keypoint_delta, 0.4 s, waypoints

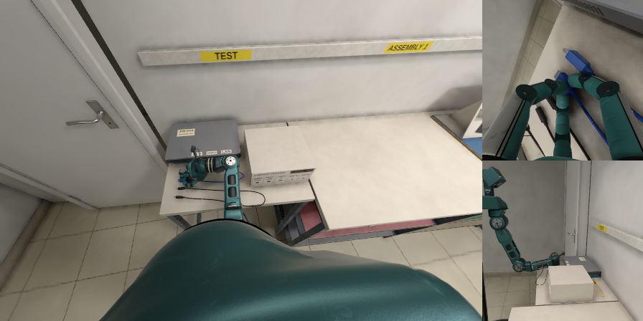R -259 646 353, -74 67 -4, 67 74 4, 8, tips 0 -1 148, 15 9 154, -15 9 154. Base. Head -17 55. Camera 1467, 0 82 57, 100 0 0

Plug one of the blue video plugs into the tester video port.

R499499500505506500495495500t500490504i492496498m508496498 B500500500 E501500
